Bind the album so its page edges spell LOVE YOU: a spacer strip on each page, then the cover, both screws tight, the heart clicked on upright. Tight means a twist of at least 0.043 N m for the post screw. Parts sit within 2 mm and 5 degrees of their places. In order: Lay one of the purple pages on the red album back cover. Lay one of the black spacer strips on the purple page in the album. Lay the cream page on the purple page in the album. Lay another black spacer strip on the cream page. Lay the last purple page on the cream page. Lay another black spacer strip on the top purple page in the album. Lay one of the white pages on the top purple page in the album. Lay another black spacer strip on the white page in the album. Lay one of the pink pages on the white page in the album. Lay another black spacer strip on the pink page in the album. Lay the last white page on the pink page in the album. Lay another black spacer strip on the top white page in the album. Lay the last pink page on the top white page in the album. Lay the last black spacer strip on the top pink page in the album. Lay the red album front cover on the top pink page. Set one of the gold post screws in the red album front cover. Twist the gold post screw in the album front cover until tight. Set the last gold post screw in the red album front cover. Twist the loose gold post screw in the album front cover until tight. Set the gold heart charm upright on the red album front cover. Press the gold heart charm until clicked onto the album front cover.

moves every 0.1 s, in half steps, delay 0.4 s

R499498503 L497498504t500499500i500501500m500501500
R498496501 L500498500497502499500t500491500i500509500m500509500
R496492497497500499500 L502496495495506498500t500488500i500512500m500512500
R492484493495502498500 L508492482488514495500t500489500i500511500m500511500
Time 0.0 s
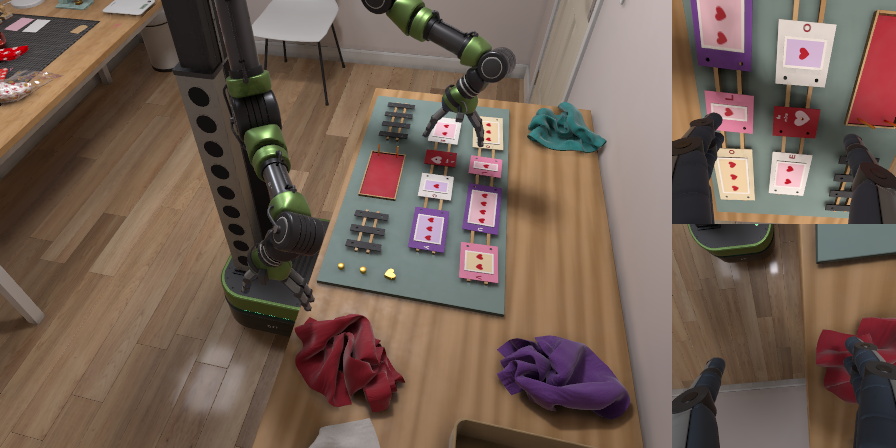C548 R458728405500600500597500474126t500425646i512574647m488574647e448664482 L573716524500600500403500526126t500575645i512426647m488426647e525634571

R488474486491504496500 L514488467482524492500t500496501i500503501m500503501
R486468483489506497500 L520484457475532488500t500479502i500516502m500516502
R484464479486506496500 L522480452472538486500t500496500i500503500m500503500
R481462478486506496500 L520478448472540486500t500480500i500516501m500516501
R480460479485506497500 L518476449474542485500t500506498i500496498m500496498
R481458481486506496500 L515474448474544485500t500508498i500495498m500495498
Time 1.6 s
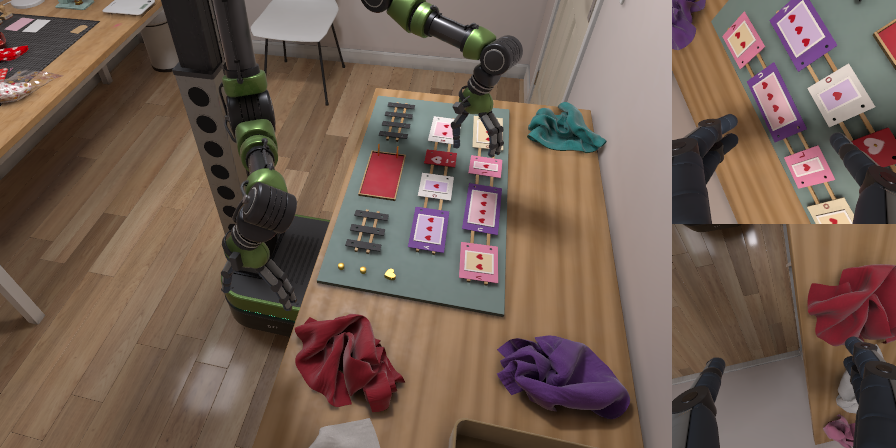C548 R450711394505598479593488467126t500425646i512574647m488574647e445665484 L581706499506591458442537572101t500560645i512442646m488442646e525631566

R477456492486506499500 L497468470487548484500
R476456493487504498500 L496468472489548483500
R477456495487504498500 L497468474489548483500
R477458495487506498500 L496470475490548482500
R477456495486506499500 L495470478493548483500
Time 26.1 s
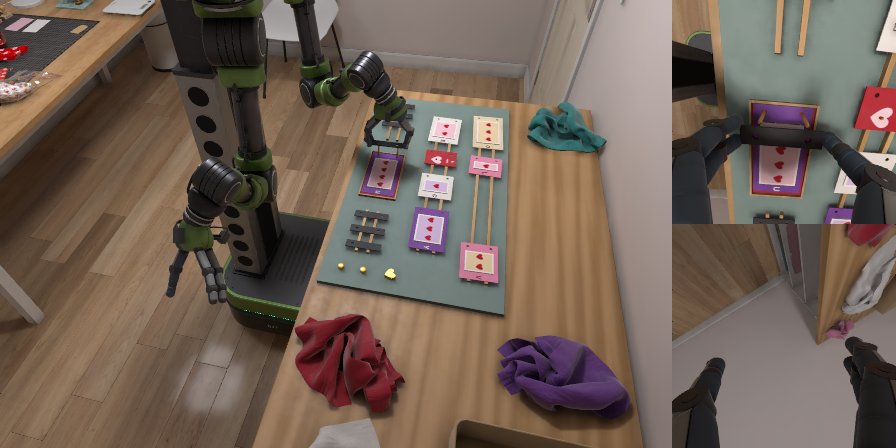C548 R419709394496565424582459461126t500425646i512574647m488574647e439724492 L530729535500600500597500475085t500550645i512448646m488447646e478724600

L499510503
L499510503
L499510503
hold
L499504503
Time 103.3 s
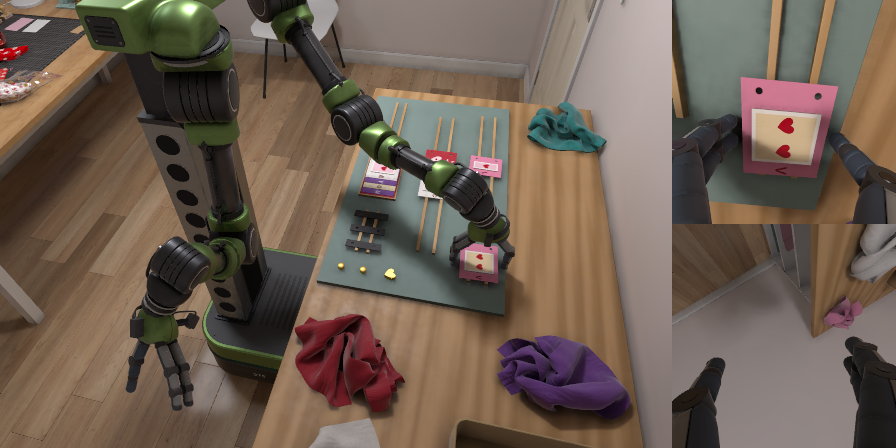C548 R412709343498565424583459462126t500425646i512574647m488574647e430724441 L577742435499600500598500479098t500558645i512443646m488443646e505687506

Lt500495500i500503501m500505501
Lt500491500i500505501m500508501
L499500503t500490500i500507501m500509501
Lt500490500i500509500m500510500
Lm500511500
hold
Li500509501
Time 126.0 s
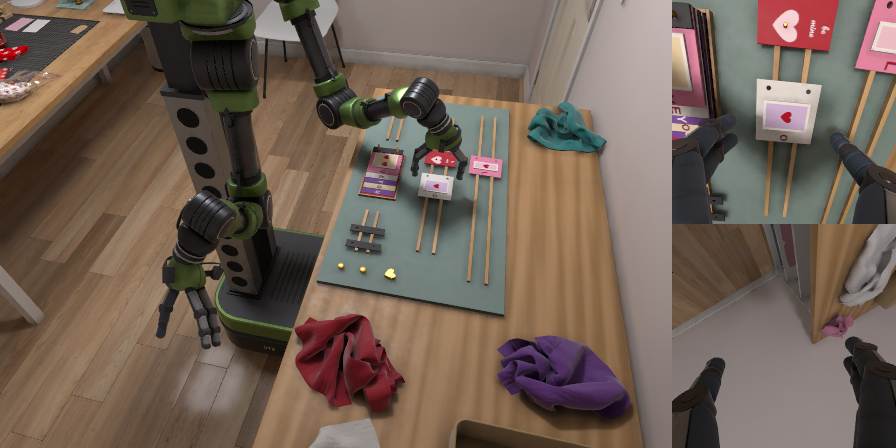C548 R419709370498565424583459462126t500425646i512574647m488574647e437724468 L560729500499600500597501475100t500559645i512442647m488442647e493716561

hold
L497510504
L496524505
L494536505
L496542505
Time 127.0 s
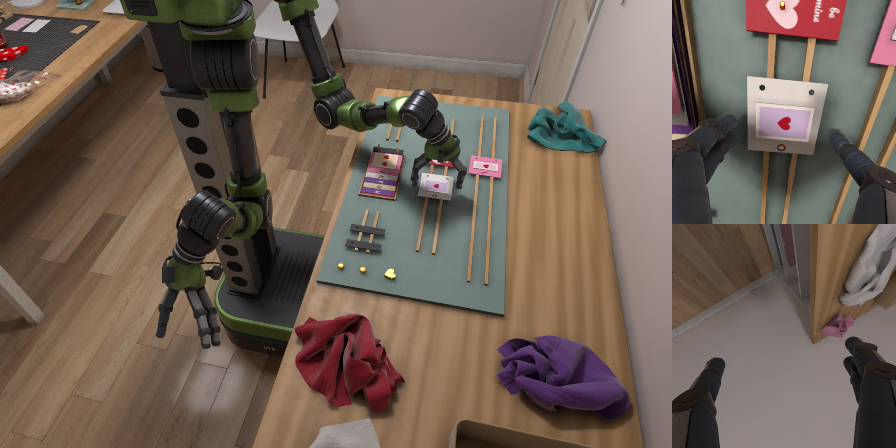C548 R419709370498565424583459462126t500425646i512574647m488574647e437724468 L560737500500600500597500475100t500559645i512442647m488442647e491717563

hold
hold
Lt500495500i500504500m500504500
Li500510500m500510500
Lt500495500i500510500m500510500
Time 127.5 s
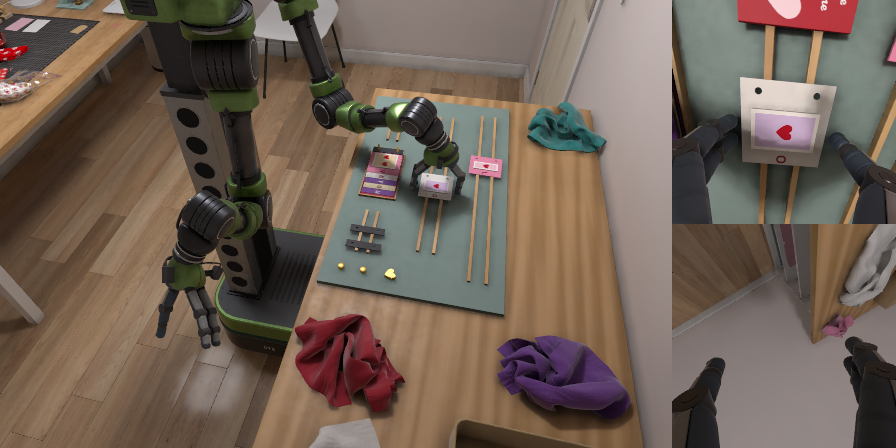C548 R419709370498565424583459462126t500425646i512574647m488574647e437724468 L560742500500600500597500475100t500559645i512442647m488442647e490718564

Lt500495500i500505500m500505500
Lt500495500i500504500m500504500
Li500503500m500502500
Lt500494501i500506501m500506501
Lt500491501i500508501m500508501
hold
Lt500491500i500509500m500509500
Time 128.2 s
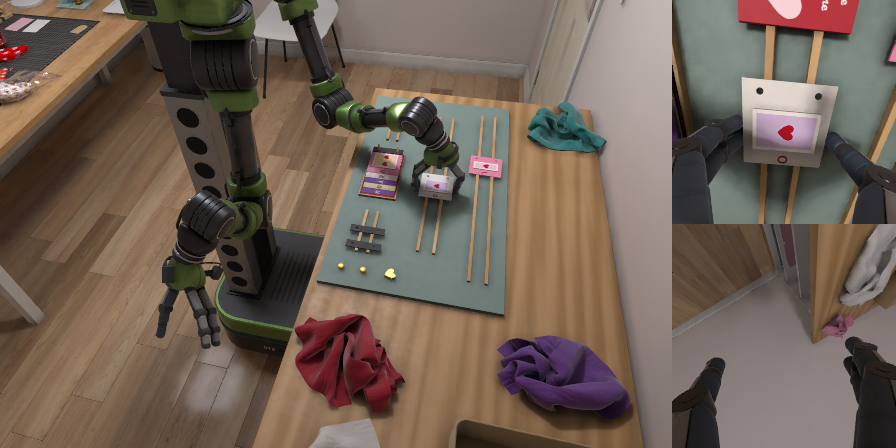C548 R419709370498565424583459462126t500425646i512574647m488574647e437724468 L560742500500600500597500475087t500553645i512449646m488449646e490718564

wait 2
L499486503
L497468504
L494440505
L483420511
L459410526
L434416543
L409442559
L392466570
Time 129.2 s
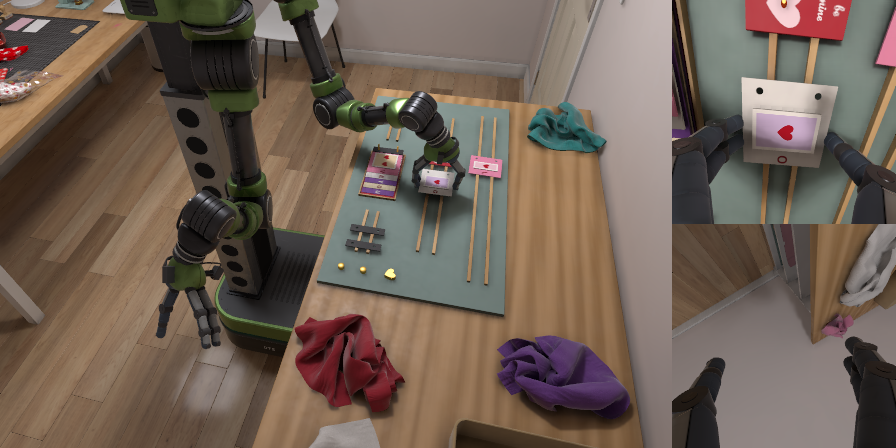C548 R419709370498565424583459462126t500425646i512574647m488574647e437724468 L560736500500600500597500475085t500552645i512450647m488450647e491718564

L383488574501500502500
L386500575
L397510567
L412520557
L438528541
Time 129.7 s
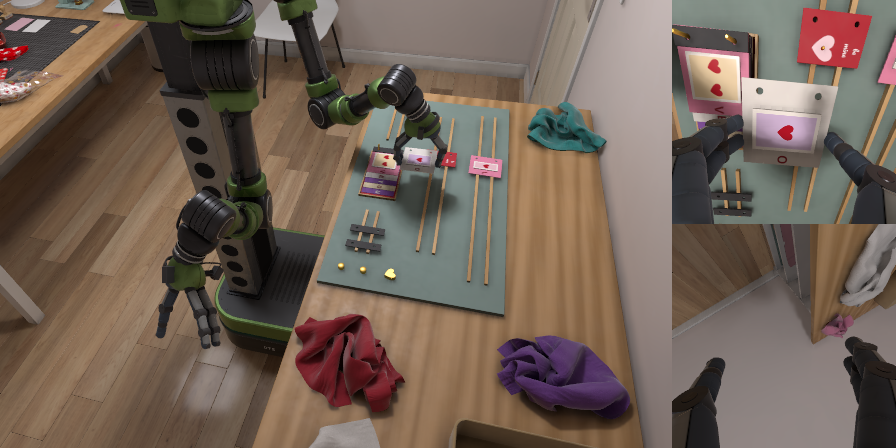C548 R419709370498565424583459462126t500425646i512574647m488574647e437724468 L545723509500600499597499475085t500552645i512450647m488450647e486720566

L459532526
L481524515501500502500
hold
hold
hold
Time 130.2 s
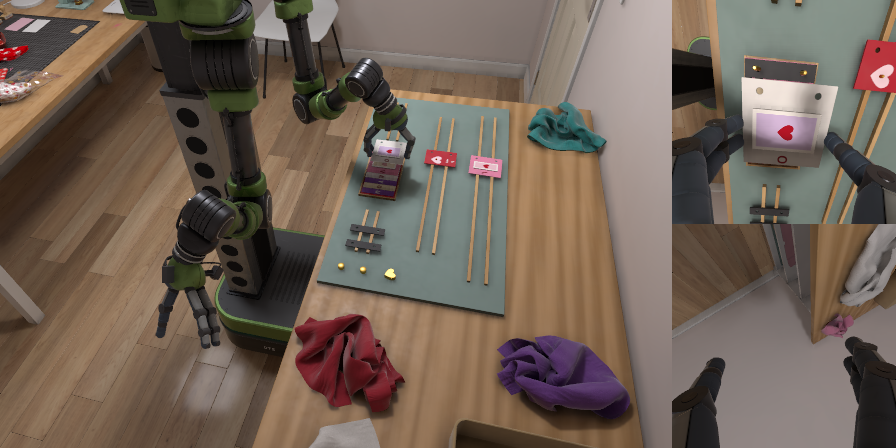C548 R419709371498565424583459462126t500425646i512574647m488574647e437724468 L527726521500600500597500475085t500552645i512450647m488450647e474725580

hold
L501500511
L501502520
L502504526
L504506525
L503508519
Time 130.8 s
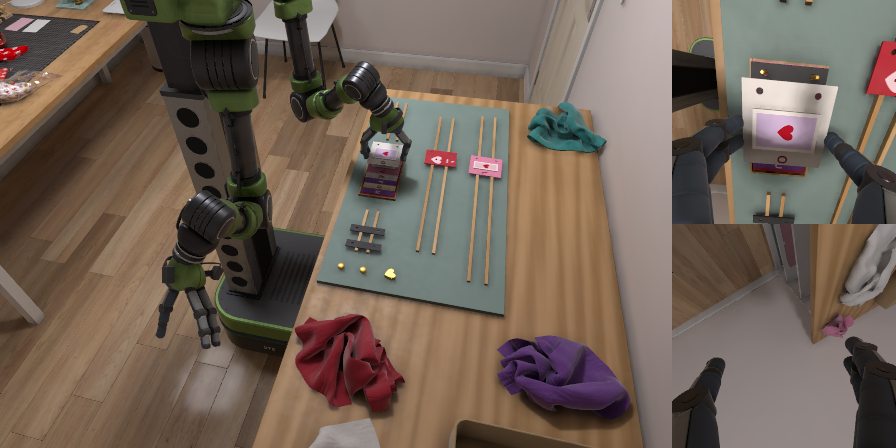C548 R419709370498565424583459462126t500425646i512574647m488574647e437724468 L526729522499600500597501475085t500552645i512450647m488450647e471725583

L502508512
L499508507
L498508505
L499510503
L499510503
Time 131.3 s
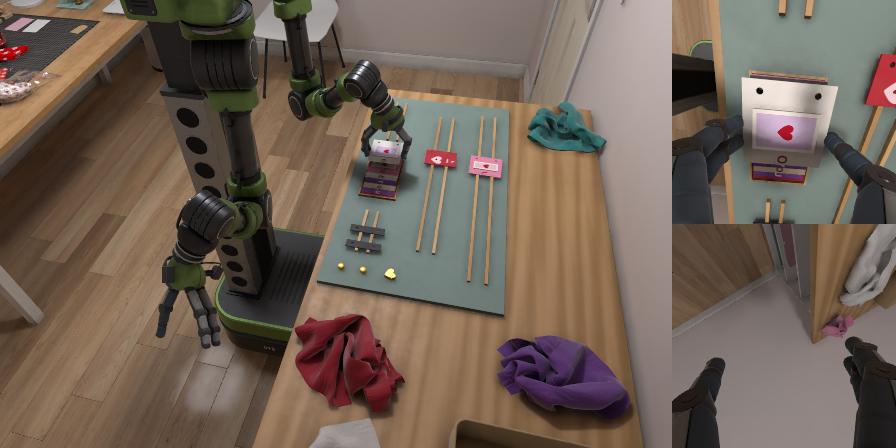C548 R419709370498565424583459462126t500425646i512574647m488574647e437724468 L527730526499600500597501475085t500552645i512450647m488450647e470726586

hold
hold
hold
hold
L497506504
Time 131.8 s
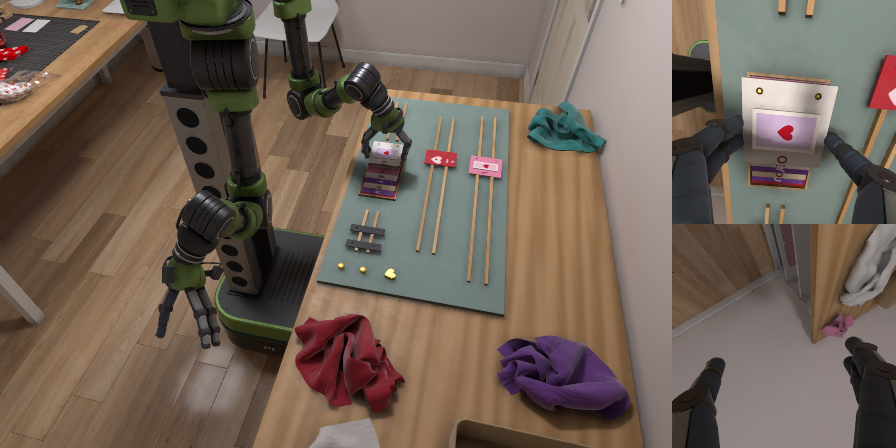C548 R419709370498565424583459462126t500425646i512574647m488574647e437724468 L527732526499600500597501475085t500552645i512450647m488450647e469726587

L497514504
L499518503
L498520501t500493500i500506500m500506500
Lt500498500i500502500m500502500
Lt500501500i500499500m500499500
L499502503t500502500i500498500m500498500
Lt500503500i500496500m500496500
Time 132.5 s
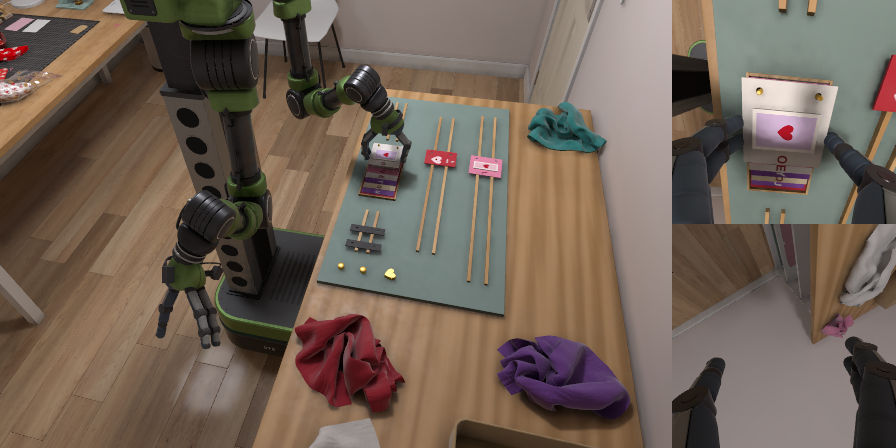C548 R419709370498565424583459462126t500425646i512574647m488574647e437724468 L527734526499600500597501475085t500552645i512450647m488450647e468726589

Lt500504500i500496500m500496500
Li500496500m500496500
Li500497500m500497500
hold
hold
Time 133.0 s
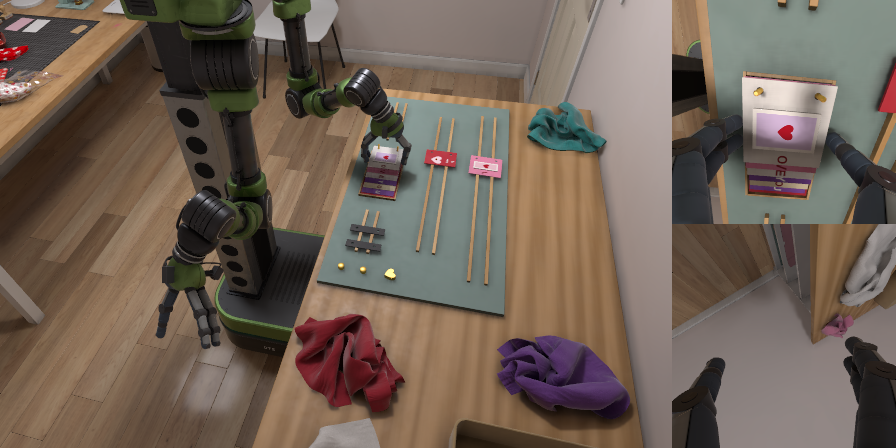C548 R419709370498565424583459462126t500425646i512574647m488574647e437724468 L527736526499600500597501475090t500555645i512448647m488447647e467726589

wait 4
L498476501t500502500i500498500m500498500
L495452496
L490430472
L483424441
L474440406
L467462380
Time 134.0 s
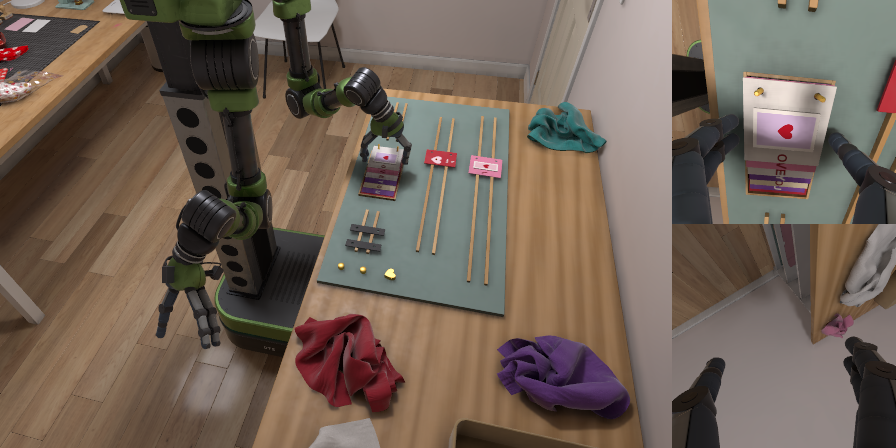C548 R419709370498565424583459462126t500425646i512574647m488574647e437724468 L527735526499600500597501475099t500559645i512443647m488443647e467726589

L462482362
L459492357
L459496355
L459498357
L459502357
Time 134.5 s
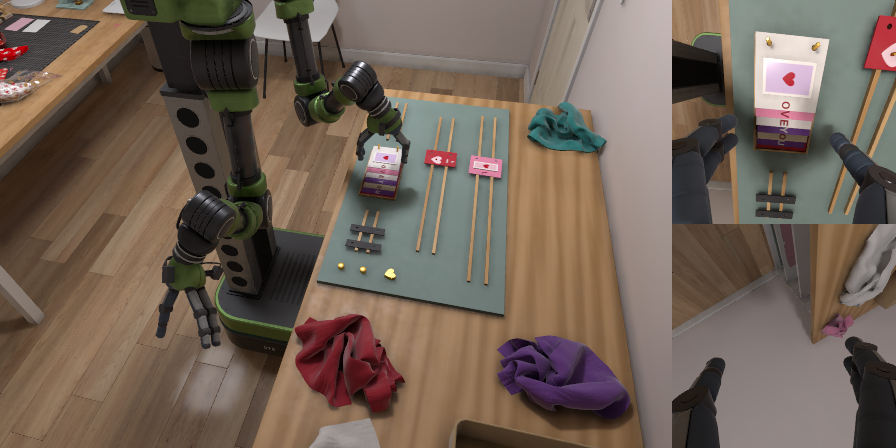C548 R419709370498565424583459462126t500425646i512574647m488574647e437724468 L523723511499600500597501475101t500560645i512442647m488442647e475724575

L462510362
L466522378497502499500
L473534399
L480542431
L489542461
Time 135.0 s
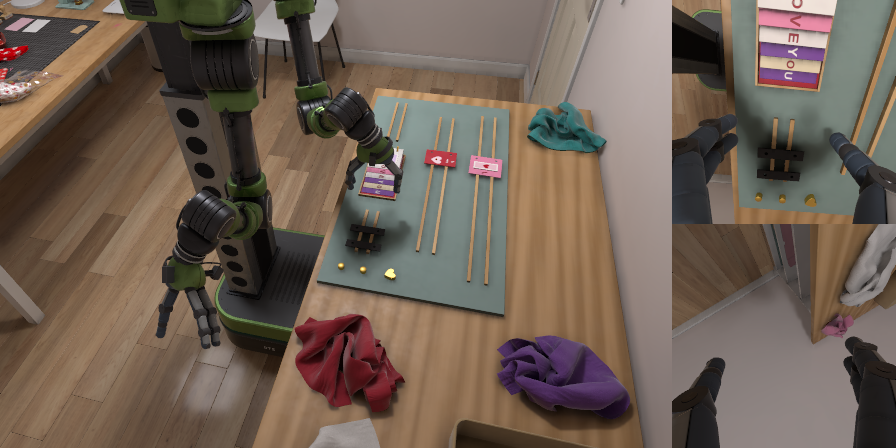C548 R419709370498565424583459462126t500425646i512574647m488574647e437724468 L515723481499600501597501475101t500560645i512442647m488442647e477717555

L493530483
hold
hold
hold
hold
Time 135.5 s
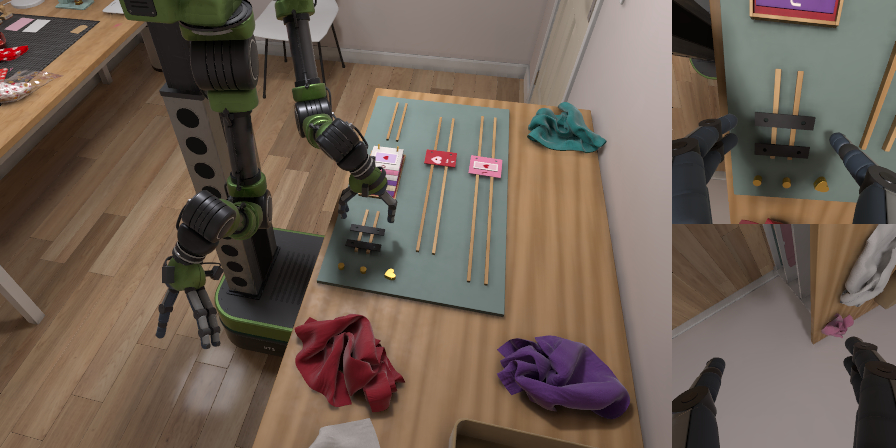C548 R419709370498565424583459462126t500425646i512574647m488574647e437724468 L511730464500600500597501475101t500560645i512442647m488442647e476712544

L499512503
L500524504499498498500
L502538504
L502542504
L501540502
L499534503
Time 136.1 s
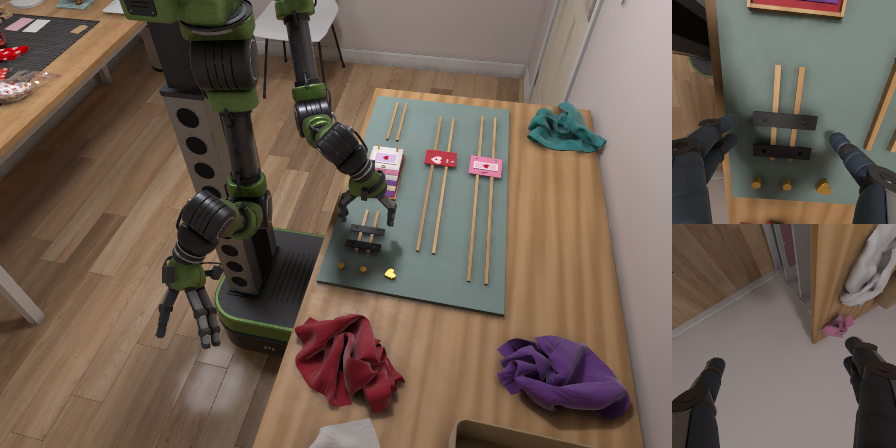C548 R419709370498565424583459462126t500425646i512574647m488574647e437724468 L511732464500600500597500475101t500560645i512442647m488442647e476712545

L498524501500500500500
L499516503
hold
L499504503
hold
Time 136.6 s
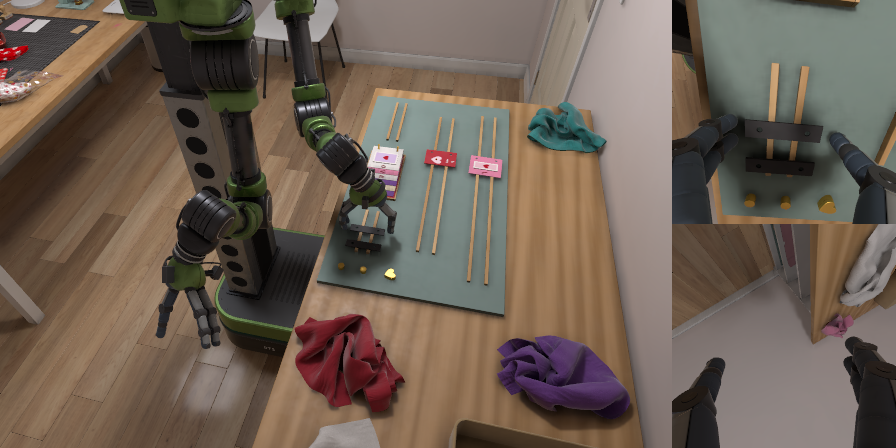C548 R419709370498565424583459462126t500425646i512574647m488574647e437724468 L511740464500600500597500476101t500560645i512442647m488442647e475714547

Lt500494500i500508500m500508500
Li500510500m500510500
Lt500494500i500505500m500505500
Lt500494500i500506500m500505500
Lt500498500i500502500m500502500
Lt500495501i500505501m500505501
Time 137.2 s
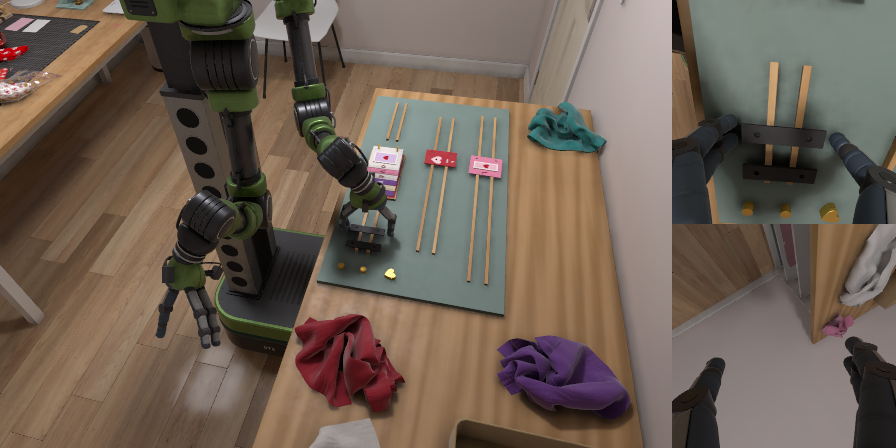C548 R419709370498565424583459462126t500425646i512574647m488574647e437724468 L511742464500600500597500476099t500559645i512442647m488442647e475714548

Lt500492501i500508501m500508501
Lt500491501i500509501m500509501
Li500510500m500509500
Lt500492500m500509500
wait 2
L499486503
L499468503
L499440507
L501420515
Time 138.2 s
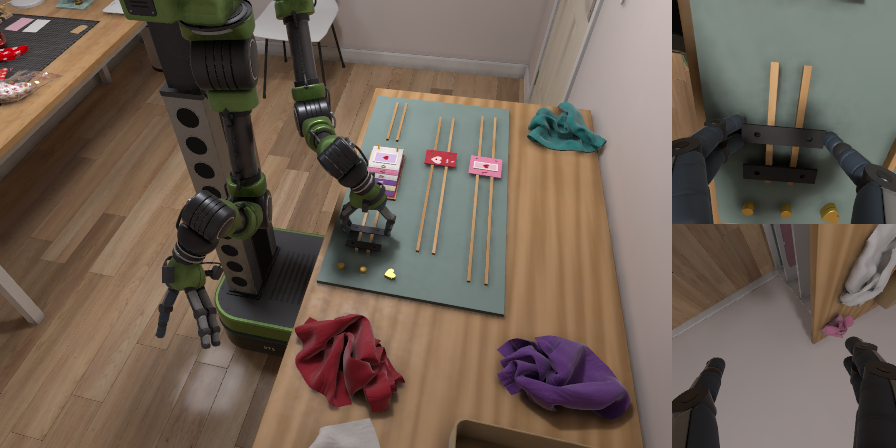C548 R419709370498565424583459462126t500425646i512574647m488574647e437724468 L511742464500600500597500476086t500551646i512449646m488449646e475714548

L508410541
L515412569
L523434601
L529460620
L531482633502500499500
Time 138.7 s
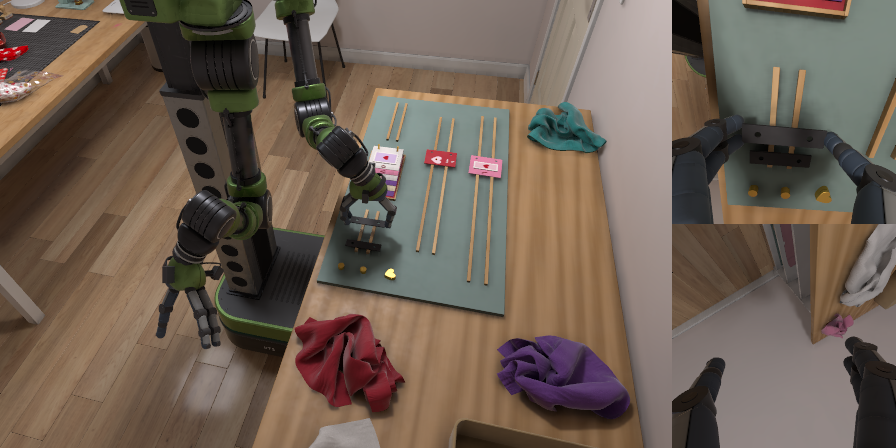C548 R419709370498565424583459462126t500425646i512574647m488574647e437724468 L511733465500600500597500476086t500552646i512449646m488449646e476713546

L533494638
L533498638
L533498638
L532498639
L532500639
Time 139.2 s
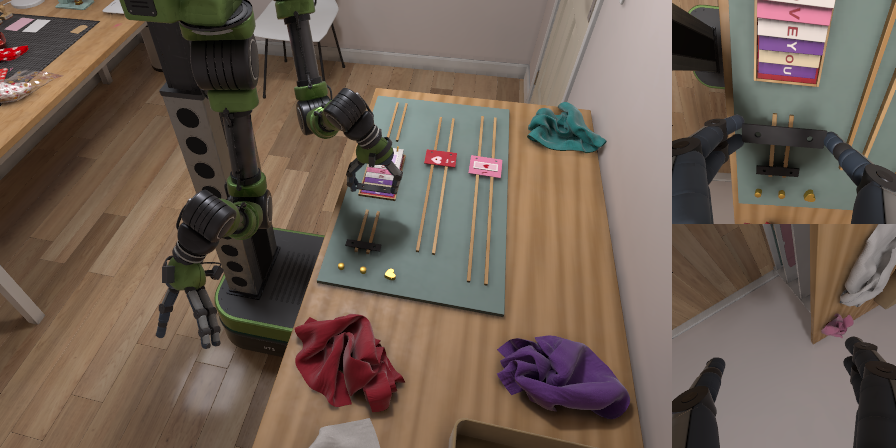C548 R419708371498565424583459462126t500425646i512574647m488574647e437724468 L516722485500600499597499476086t500552646i512449646m488449646e477717554

L532502636
L531504630
L526514615
L522522594
L514530567
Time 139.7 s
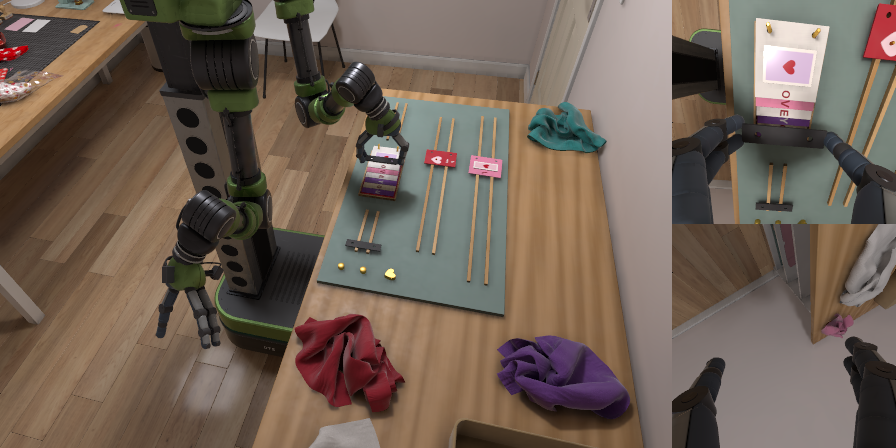C548 R419709370498565424583459462126t500425646i512574647m488574647e437724468 L523722513500600499597499476085t500552646i512449646m488449646e475723572

L508532541
L502526521
hold
L500504504500498500500
hold
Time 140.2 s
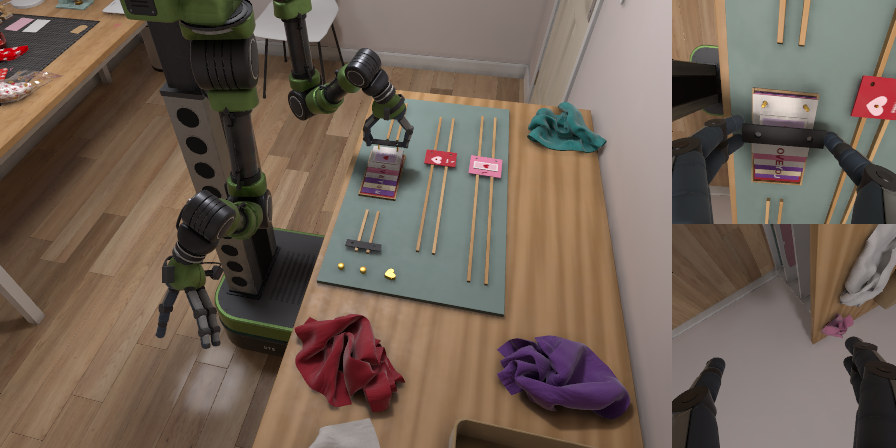C548 R419709370498565424583459462126t500425646i512574647m488574647e437724468 L528726532500600500597500476085t500552646i512449646m488449646e470726587

hold
hold
L500502509
L501504515
L504508521
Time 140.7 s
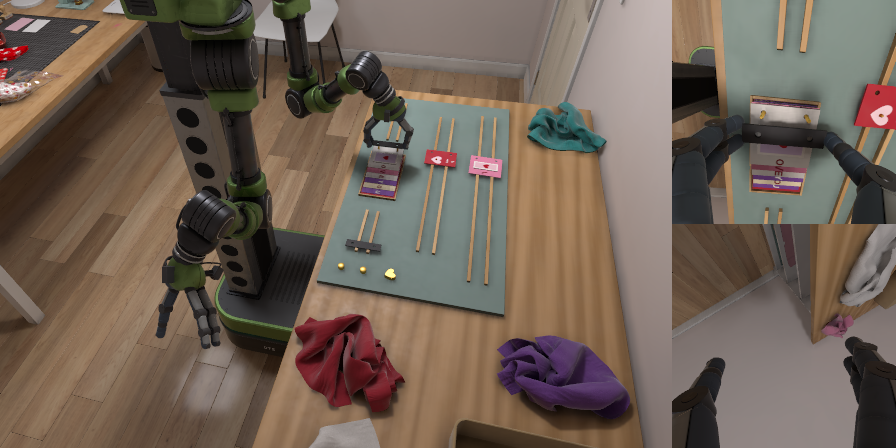C548 R419709370498565424583459462126t500425646i512574647m488574647e437724468 L529729534500600500597500476085t500552646i512449646m488449646e467726590

L504510521
L504510516
L501510511
L500508504
L499510503
L499510503
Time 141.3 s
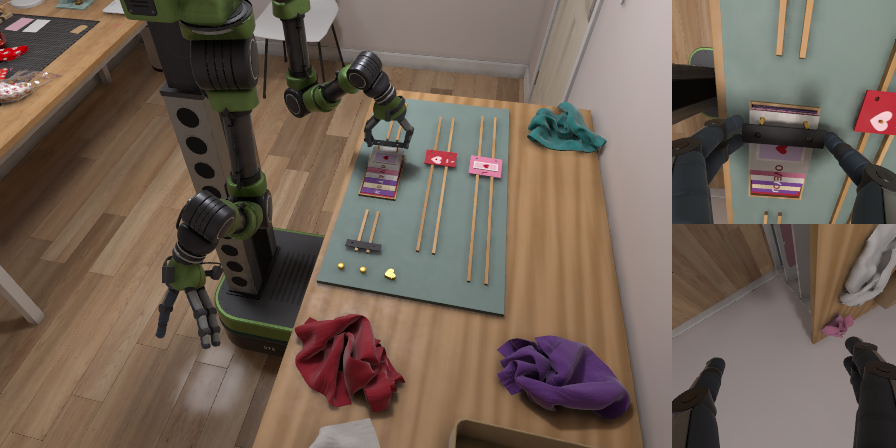C548 R419709370498565424583459462126t500425646i512574647m488574647e437724468 L529730536500600500597500476085t500552646i512449646m488449646e466726591

L499510503
L499508503
hold
hold
hold
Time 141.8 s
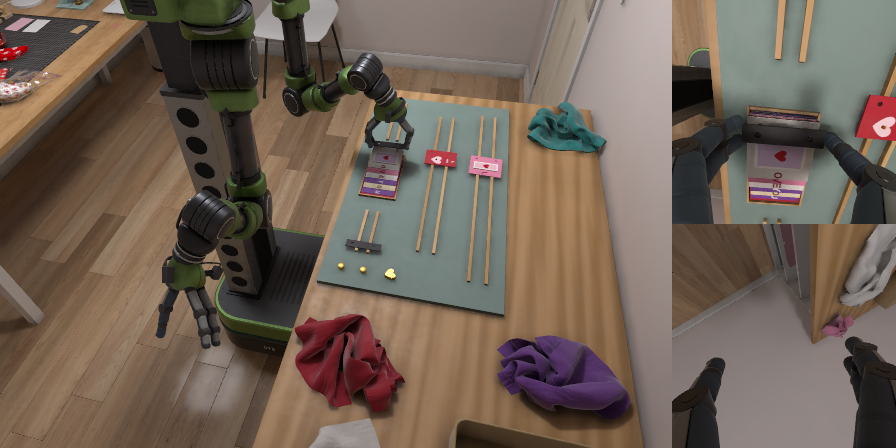C548 R419709370498565424583459462126t500425646i512574647m488574647e437724468 L530732537500600500597500476085t500552646i512449646m488449646e465726593

L498504501
L496510502
L496514502
L499516503t500493500i500506500m500506500
L499512503t500498500i500502500m500502500
Lt500501500i500499500m500499500
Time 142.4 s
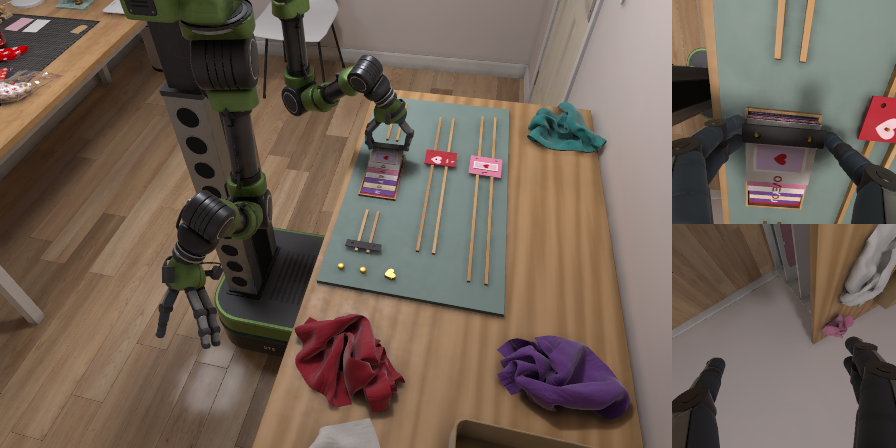C548 R419709370498565424583459462126t500425646i512574647m488574647e437724468 L530733537500600500597500476085t500552646i512449646m488449646e464726593

Lt500502500i500498500m500498500
Lt500503500i500497500m500496500
Lt500504500i500496500m500495500
Lt500504500i500496500
hold
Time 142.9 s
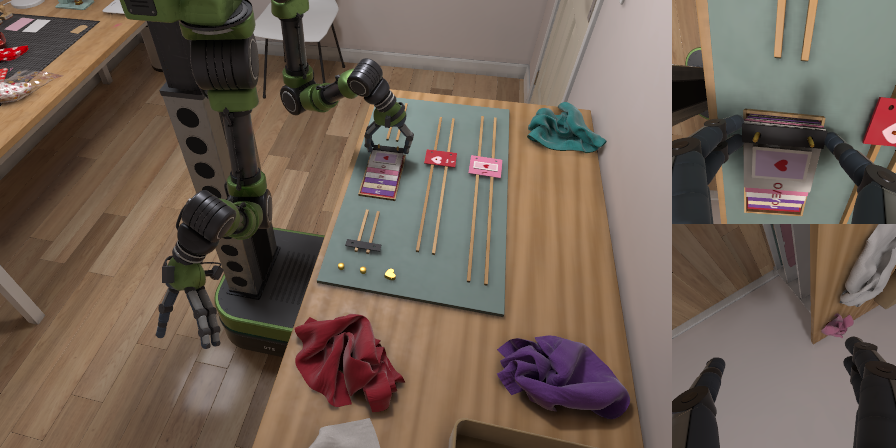C548 R419709370498565424583459462126t500425646i512574647m488574647e437724468 L530736537500600500597500476087t500553645i512448646m488448646e463726595

hold
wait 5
L499478503t500502500i500498500m500498500
L504456500
L526434493
L552426487
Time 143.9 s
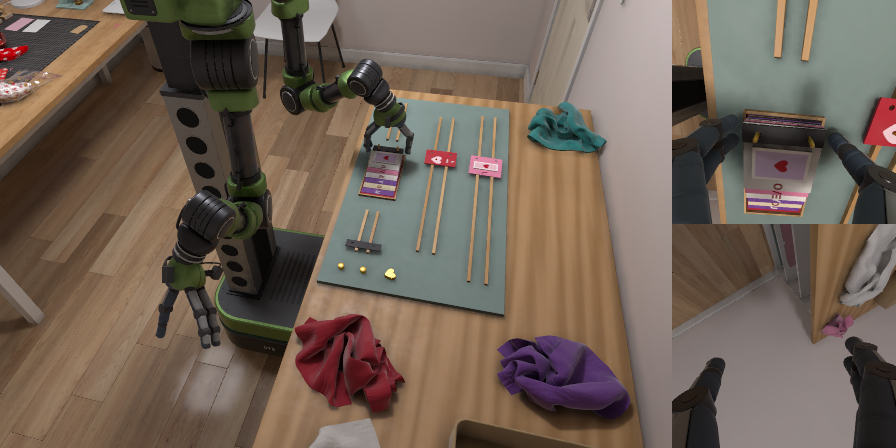C548 R419709370498565424583459462126t500425646i512574647m488574647e437724468 L530736537500600500597500476097t500558645i512444646m488443646e463726595

L587440477500502500500
L613460471
L630480464
L636490463
L639494464
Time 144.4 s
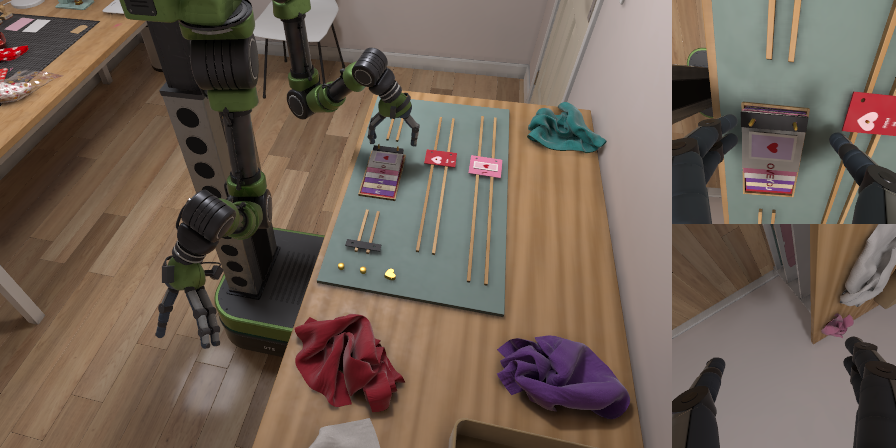C548 R419709371498565424583459462126t500425646i512574647m488574647e437724468 L534726536500600500597500476101t500560646i512442646m488442646e469726589

L639496464
L638498462
L638500462
L636506463
L630512464
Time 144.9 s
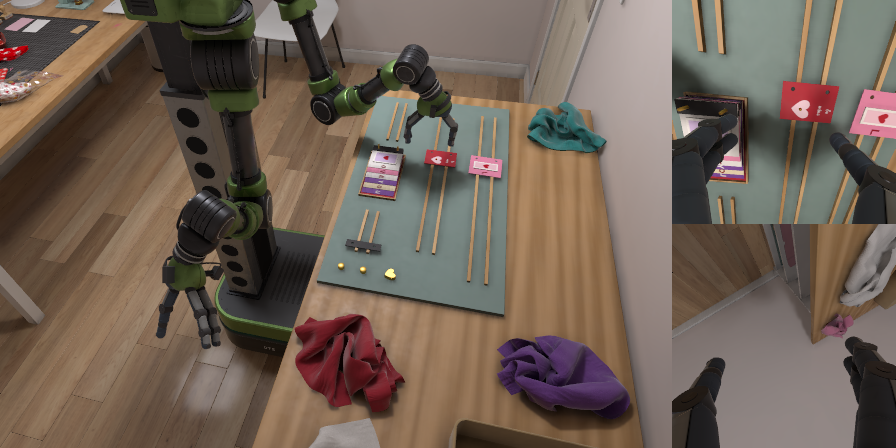C548 R419709370498565424583459462126t500425646i512574647m488574647e437724468 L560722528500600500597500475101t500560646i512442646m488441646e488721575

L612524469
L591536475
L561542484
L536542491
L514530497
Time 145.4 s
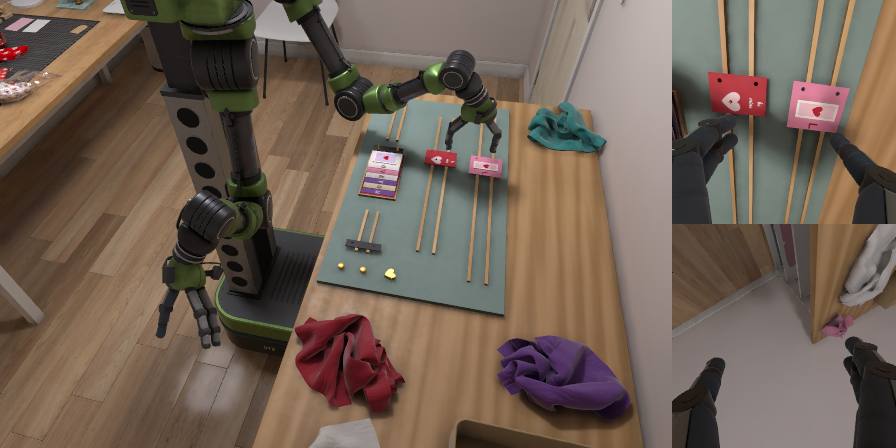C548 R419709370498565424583459462126t500425646i512574647m488574647e437724468 L588724520499600500597501475101t500560646i512442646m488441646e507712566

hold
hold
hold
hold
L496514502500504500500
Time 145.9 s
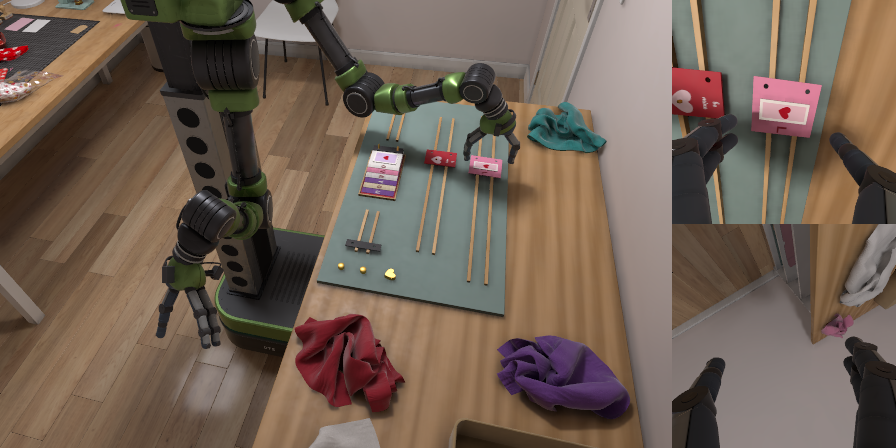C548 R419709370498565424583459462126t500425646i512574647m488574647e437724468 L599731517500600500597500475101t500560646i512442646m488441646e513707564

L496526502500506500500
L494540501500506500500
L496542502500506500500
L496540502
L498534501
L498526501
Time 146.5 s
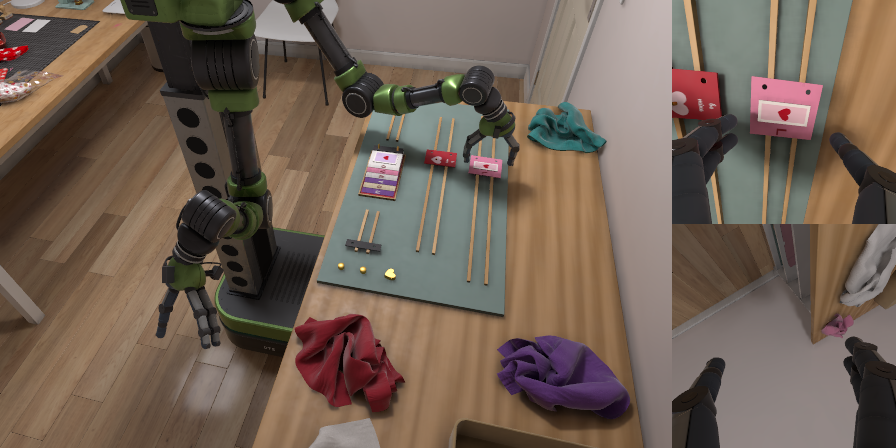C548 R419709370498565424583459462126t500425646i512574647m488574647e437724468 L598733517500600500597500474101t500560646i512442646m488441646e512708564

L498518501
L497510504
hold
hold
Lt500492500i500506500m500509500
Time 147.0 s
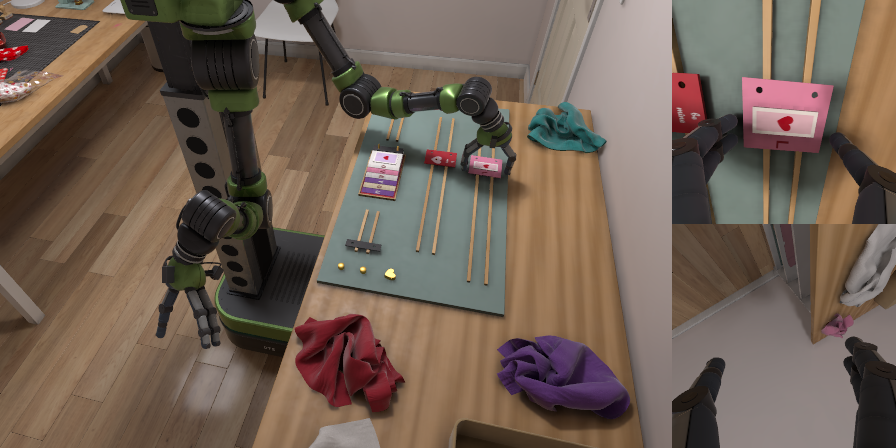C548 R419709370498565424583459462126t500425646i512574647m488574647e437724468 L598741517500600500596500472101t500560646i512442646m488441646e510709565

Lt500489500m500511500
Lt500495500m500506500
Lt500495500i500506500m500506500
Lt500499500i500502500m500502500
Lt500495500i500504501m500505501
